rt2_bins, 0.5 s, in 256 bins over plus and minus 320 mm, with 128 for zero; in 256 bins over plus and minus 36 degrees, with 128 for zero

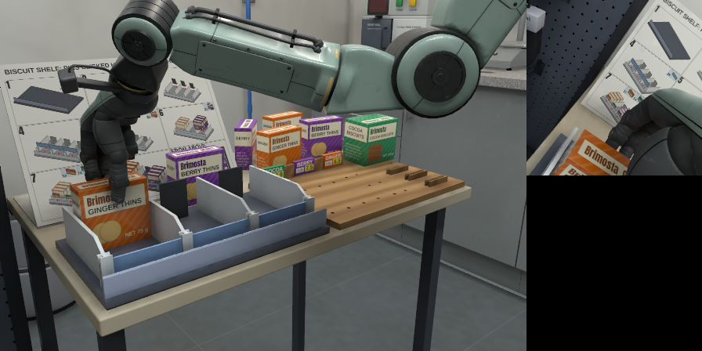R 349 597 904, 0 3 -100, 94 35 1, 38, tips 19 27 149, 31 84 150, 8 85 150, -14 52 67. Base. Camera -405 565 1151, 92 -25 -31, -27 -96 -1

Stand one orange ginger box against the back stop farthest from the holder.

0 128 128 133 128 128 128 132 128 124 128 128 132 128 128 131 128 128 127 131 128 128 128
